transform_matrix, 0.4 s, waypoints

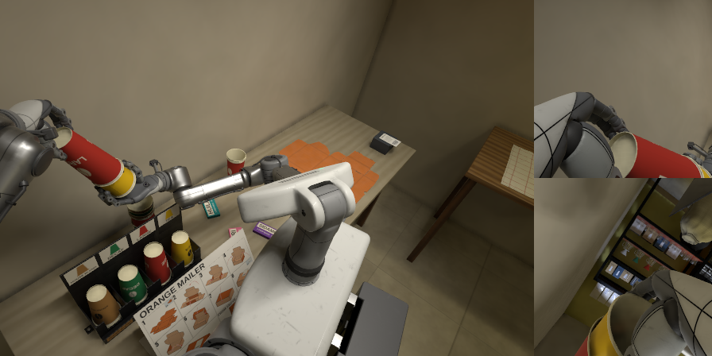R 626 -68 512, 13 46 88, 11 87 -48, 75, tips 12 8 134, 25 98 135, 6 100 135, -11 96 132. L 630 21 686, 9 -37 -92, -68 66 -33, 53, tips 13 -14 134, 26 -83 135, 7 -83 135, -11 -46 62. Base. Camera 17 325 1164, 28 -67 -69, -87 -48 12
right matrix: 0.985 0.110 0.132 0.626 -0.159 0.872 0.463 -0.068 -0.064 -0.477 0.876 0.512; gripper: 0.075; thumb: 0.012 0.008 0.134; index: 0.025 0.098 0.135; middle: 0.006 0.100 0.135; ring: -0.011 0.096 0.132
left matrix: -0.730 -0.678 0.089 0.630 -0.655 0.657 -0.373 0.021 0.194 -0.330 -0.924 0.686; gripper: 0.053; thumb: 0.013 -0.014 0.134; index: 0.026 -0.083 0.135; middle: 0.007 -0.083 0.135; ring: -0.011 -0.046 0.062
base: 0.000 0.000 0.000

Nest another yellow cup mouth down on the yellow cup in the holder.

right matrix: 0.985 0.110 0.133 0.625 -0.159 0.872 0.463 -0.072 -0.065 -0.477 0.877 0.503; gripper: 0.058; thumb: 0.011 0.014 0.134; index: 0.025 0.093 0.135; middle: 0.006 0.096 0.135; ring: -0.011 0.093 0.132
left matrix: -0.730 -0.678 0.088 0.632 -0.655 0.657 -0.373 0.033 0.194 -0.330 -0.924 0.711; gripper: 0.038; thumb: 0.013 -0.022 0.133; index: 0.025 -0.079 0.135; middle: 0.007 -0.079 0.134; ring: -0.011 -0.045 0.063
